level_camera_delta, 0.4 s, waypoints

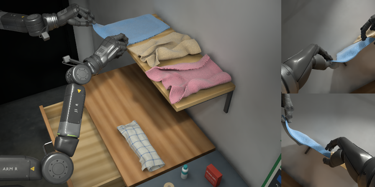R -77 669 975, 56 53 64, 35 -85 40, 32, tips 15 26 124, 24 71 126, 7 75 125, -10 40 66, -21 39 60. L -204 643 1132, 81 53 24, -51 85 -16, 0, tips 15 -38 125, 25 -51 126, 9 -52 126, -10 -43 56, -22 -42 51. Base. Camera 1771, 0 68 73, 100 1 0

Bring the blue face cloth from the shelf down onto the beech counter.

R500493502499500500478t500506500i500489499m500499500r500499499l501500499 L500500500500499500500t502475490i495513495m497513493r500500500l500500500 B500500500
